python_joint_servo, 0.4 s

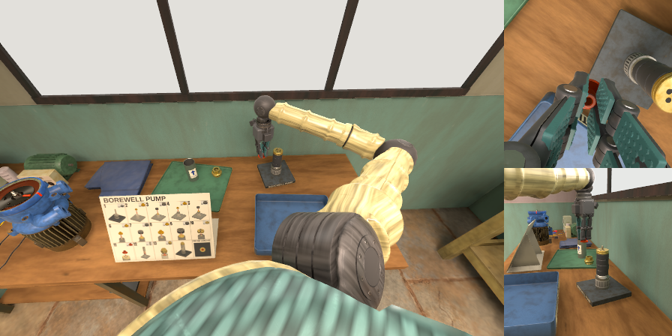R joints 137 110 45 113 78 96 42, 467 -685 230, 0 1 -100, -54 -84 -1, 11. Torso joints 727. Base. Head -55 45. Camera 96 -71 847, 40 -57 -71, -82 -57 0
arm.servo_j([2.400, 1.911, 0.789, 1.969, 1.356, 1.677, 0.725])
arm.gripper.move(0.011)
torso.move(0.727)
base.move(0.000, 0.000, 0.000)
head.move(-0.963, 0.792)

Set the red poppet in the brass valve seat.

arm.servo_j([2.375, 1.966, 0.948, 1.859, 1.334, 1.782, 0.539])
arm.gripper.move(0.009)
head.move(-0.961, 0.792)
